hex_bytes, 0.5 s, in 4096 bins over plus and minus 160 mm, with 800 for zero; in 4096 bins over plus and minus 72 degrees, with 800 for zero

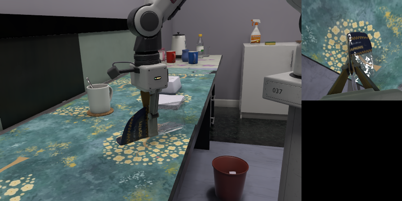R -9 265 617, 2 100 1, -47 0 88, 1. Camera 300, -1 28 96, 100 4 0

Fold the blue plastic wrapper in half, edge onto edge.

8DD9797FE80381BBF3FFF
